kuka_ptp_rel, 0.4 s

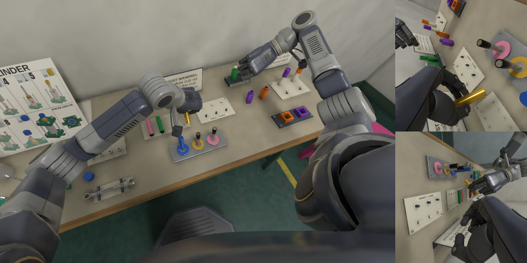R joints 48 72 -58 42 105 -102 -145, 577 -320 176, 50 38 -78, -61 79 0, 6, tips 17 32 106, 18 62 108, 6 43 74, -10 40 66, -21 39 60. L joints 11 57 -70 92 43 -72 -23, 489 -76 133, 41 16 -90, -12 99 12, 14, tips 15 -32 124, 23 -61 126, 6 -61 125, -10 -42 57, -22 -41 52. Torso joints 590. Base. Head -14 59. Camera 100 -19 635, 50 -13 -86, -25 -97 0

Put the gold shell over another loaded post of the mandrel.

R: GRIP(5.7)
L: PTP_REL {A1 -4.54, A2 1.47, A3 -8.07, A4 8.93, A5 -18.18, A6 -6.40, A7 10.80}
L: GRIP(0.5)
L: SET_little({little_x -0.4, little_y -1.3, little_z -1.2})
